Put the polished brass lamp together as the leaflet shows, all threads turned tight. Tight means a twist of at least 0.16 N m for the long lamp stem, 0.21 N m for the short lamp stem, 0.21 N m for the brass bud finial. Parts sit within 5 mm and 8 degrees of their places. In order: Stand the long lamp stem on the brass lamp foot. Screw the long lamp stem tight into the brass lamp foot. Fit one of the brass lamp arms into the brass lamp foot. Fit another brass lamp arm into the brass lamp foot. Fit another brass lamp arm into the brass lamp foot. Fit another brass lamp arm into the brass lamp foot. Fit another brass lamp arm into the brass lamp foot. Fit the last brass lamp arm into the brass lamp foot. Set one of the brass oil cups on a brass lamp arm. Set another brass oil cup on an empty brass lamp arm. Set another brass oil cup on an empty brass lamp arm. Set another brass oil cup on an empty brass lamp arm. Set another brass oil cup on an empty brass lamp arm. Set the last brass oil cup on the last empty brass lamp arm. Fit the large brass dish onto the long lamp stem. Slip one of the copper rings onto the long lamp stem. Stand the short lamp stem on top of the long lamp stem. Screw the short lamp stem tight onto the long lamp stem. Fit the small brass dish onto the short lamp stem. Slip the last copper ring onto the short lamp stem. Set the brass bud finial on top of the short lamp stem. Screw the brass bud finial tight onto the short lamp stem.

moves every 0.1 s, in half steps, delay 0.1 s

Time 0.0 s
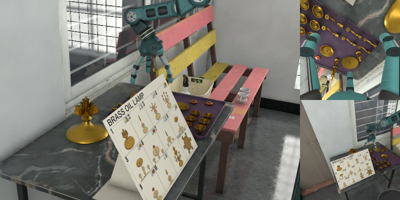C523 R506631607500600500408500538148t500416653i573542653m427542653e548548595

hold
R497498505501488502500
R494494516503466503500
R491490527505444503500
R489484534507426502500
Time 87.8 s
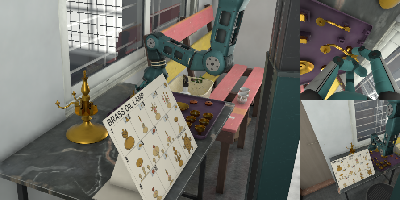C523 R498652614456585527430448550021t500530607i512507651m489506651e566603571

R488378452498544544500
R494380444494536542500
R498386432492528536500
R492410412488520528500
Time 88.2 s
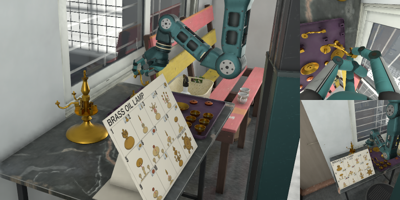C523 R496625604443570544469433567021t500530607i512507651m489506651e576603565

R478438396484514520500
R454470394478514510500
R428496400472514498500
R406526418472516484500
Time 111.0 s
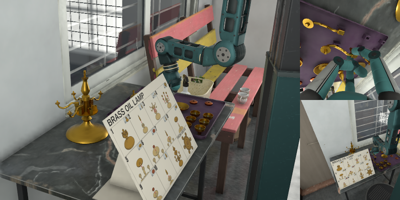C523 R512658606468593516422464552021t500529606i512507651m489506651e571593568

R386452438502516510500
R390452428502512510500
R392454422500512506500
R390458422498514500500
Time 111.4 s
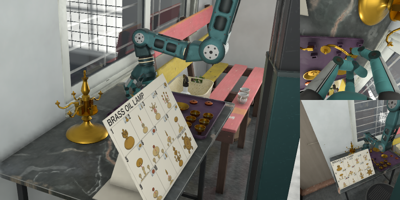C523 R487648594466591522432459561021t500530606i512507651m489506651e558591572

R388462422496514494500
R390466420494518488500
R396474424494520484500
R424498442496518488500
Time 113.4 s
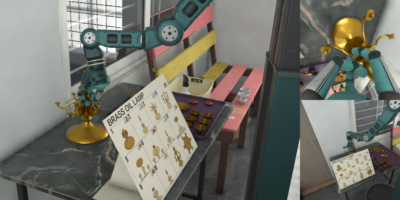C523 R453645569479595525443467575021t500530606i512507651m489506651e521576567

hold
R500508500
R500516500
R500518500
R498514500
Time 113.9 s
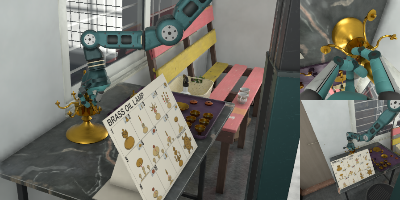C523 R453647569479595525443468575020t500529606i512507651m489506651e520575567

R498508500
R500504500
hold
R500502500
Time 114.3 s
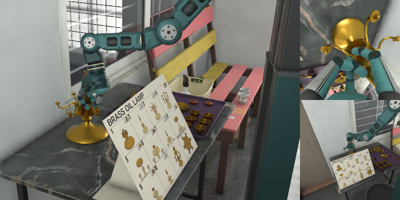C523 R453649569479595525443467575021t500530606i512507651m489506651e520575567

hold
hold
Ri505503500m492505500
Ri508505500m491505499
Rt500500498i510506499m491505498
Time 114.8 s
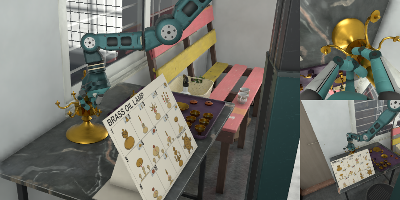C523 R453649569479595525443467575023t500529606i513508651m487508650e520575567

Ri506504500m494504500
Ri499500501m500500502
Ri496498502m503498503
Rt500500501i495497502
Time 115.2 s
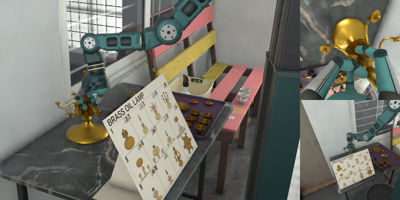C523 R453649569479595525443468575033t500529604i519511651m480511651e520575567

Rm504498501
Rt500500502i498499500
hold
hold
R500496500
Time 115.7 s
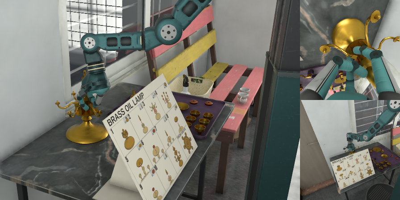C523 R453649569479595525443468575027t500530606i515509653m484509653e520575567

R500484500e500486500
R500474500e500474500
R500474500e500470500
R500486500e500484500
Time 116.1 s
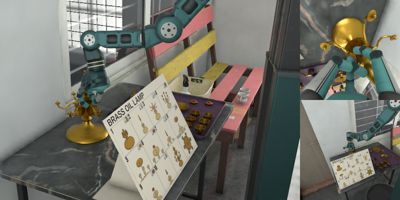C523 R453646569479595525443467575027t500530607i515509652m485509653e520572567

R500496500e500496500
hold
hold
R522486512496492496500
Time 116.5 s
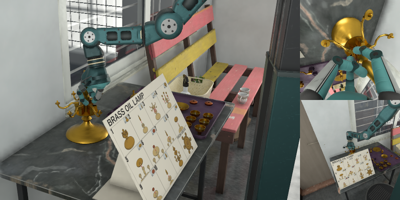C523 R453644569479595525443468575027t500530607i515509652m485509653e520570567

R550474530494484492500
R576486556496478498500
R594506578502476504500
R606524590506478508500
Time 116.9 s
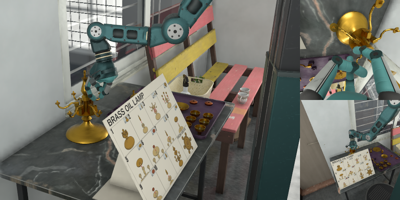C523 R462641575479596520434471570027t500530607i515509652m485509653e528576570

R608532590506482510500
R612538584504488506500
R612540578502490500500
R616544570502490496500
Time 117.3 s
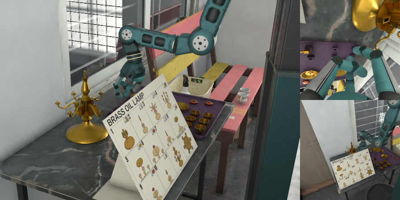C523 R485647594471594519428465560027t500530607i515509652m485509653e552585573

R618546556502484494500
R616546512508464496500
R606546470514446498500
R576546454516452500500
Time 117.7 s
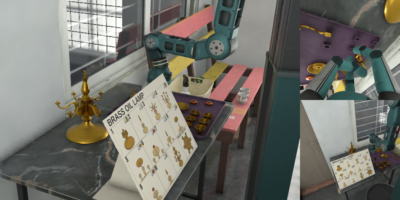C523 R510656604470594516418466547027t500529607i515509652m485509653e569588569

R542542460512468500500
R516526478506484500500
R502510496
hold
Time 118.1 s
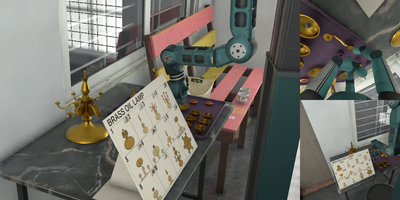C523 R521664596465593515410463521027t500530607i515509652m485509653e581587562

hold
R502508498498502500500
R502518496
R500526498
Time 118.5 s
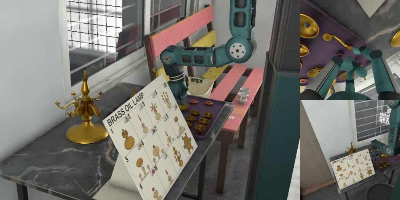C523 R520665596466593514410463521027t500529607i515509652m485509653e581587562

R500530500
R500526502
R500518502
R500510500
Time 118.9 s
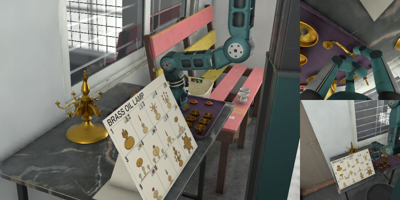C523 R521671596466593514410463522027t500530607i515509652m485509653e579588563

hold
hold
hold
Ri484491492m517490492
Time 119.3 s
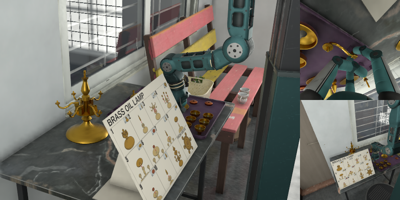C523 R521673596466593514410463522027t500530607i515509652m485509653e579588563

hold
Ri484491492m517490491
Ri482490489m518489488
hold
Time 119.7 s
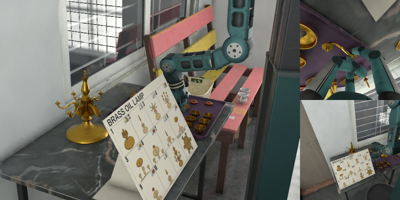C523 R520673596466593514410463522021t500530607i512507652m489506652e579588564

hold
Rt500500499
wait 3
R502482500
R498462502498502500500
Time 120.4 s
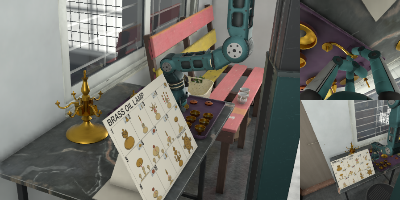C523 R520673596466593514410463522021t500530606i512507651m489506652e579588564

R478444516492508498500
R452432534486512498500
R422428546488506500500
R404430544492498504500
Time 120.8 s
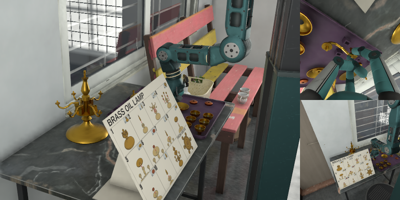C523 R516662599467594511411465528021t500529606i512507651m489506651e575588565

R394434524502486508500
R392438498510476512500
R394444468514466514500
R398450444514462512500
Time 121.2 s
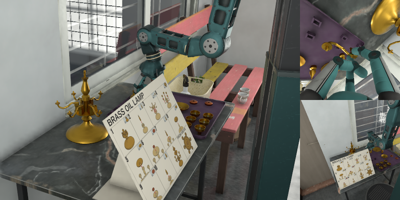C523 R494647604462592508410461520021t500530606i512507651m489506651e559587573

R400460430510462506500
R400472426506462500500
R400486430502466490500
R404496436498472482500
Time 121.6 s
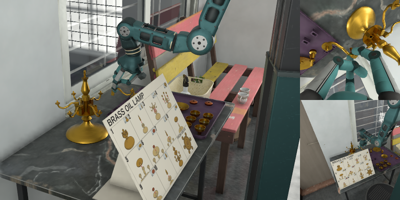C523 R472639590456590503410456491021t500529606i512507651m489506651e546584573

R434512456496482482500
R468524476498490486500
R494518492
R502504500498500498500
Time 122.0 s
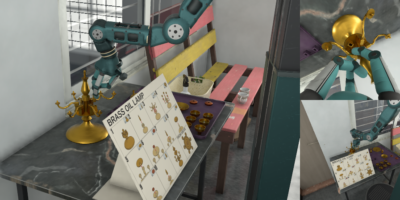C523 R457641580468595496408468478021t500530606i512507651m489506651e526574572

hold
hold
R498504500500498500500
R498506500
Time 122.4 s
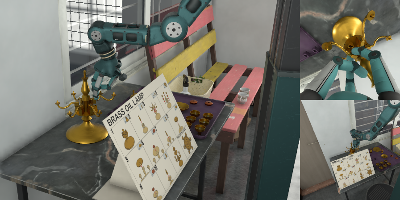C523 R458642580468595496408468478021t500530606i512507651m489506651e525574572

R500506500500498500500
R502508500
R502510500
R500510500
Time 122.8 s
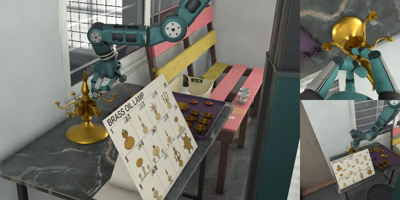C523 R458643580469595495408468477021t500529606i512507651m489506651e525574572

hold
hold
hold
hold
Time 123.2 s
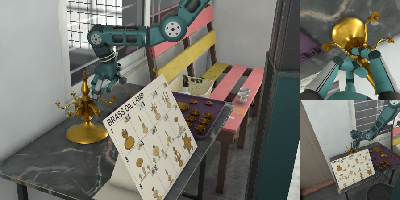C523 R458645580469595495408468477021t500530606i512507651m489506651e524573572

R500508500
R500518500
R500518500
R500514500
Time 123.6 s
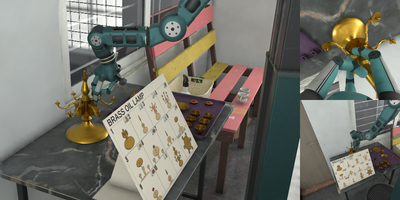C523 R458647580469595495408468477021t500529606i512507651m489506651e524573572

R500508500
R500504500
R500502500
hold
